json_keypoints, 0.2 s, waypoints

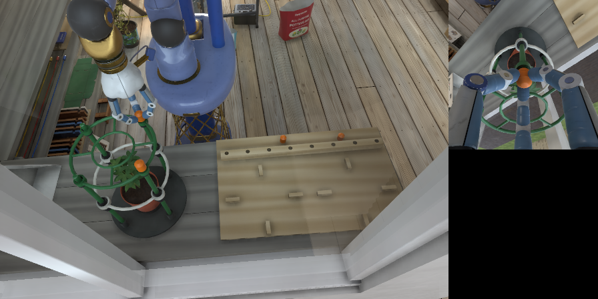R 441 -44 332, 4 2 -100, 94 35 4, 14, tips 0 -14 145, 14 8 145, -13 8 145. Base. Camera 918 180 887, -54 -3 -84, 5 100 -7
{"arm": {"points": [436.9, -46.6, 452.3, 425.3, -49.6, 331.7, 457.0, -37.8, 333.1], "thumb": [0.0, -13.9, 145.0], "index": [13.8, 7.7, 144.5], "middle": [-13.1, 7.6, 145.0]}, "base": [0.0, 0.0, 0.000]}

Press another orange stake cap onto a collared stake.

{"arm": {"points": [437.0, -46.6, 458.1, 425.6, -49.3, 337.6, 456.4, -37.9, 338.9], "thumb": [0.0, 8.6, 131.4], "index": [-14.8, -8.3, 122.6], "middle": [15.5, -8.5, 123.5]}, "base": [0.0, -0.2, 0.000]}
